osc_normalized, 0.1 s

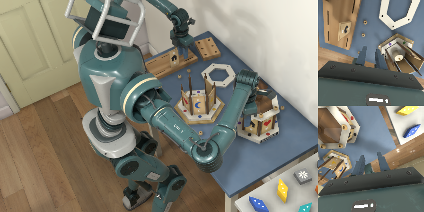R 340 -412 242, 0 0 -100, -42 -91 0, 36. L 408 96 179, -1 0 -100, 10 -99 0, 26. Base. Camera -323 -1111 1413, 28 61 -74, 84 -53 -12

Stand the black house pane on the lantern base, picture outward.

[0.000, 0.000, 0.000, 0.000, 0.000, 0.000, 0.34, 0.010, 0.143, -0.016, 0.009, 0.001, -0.051, 0.53, 0.000, 0.000, 0.000]
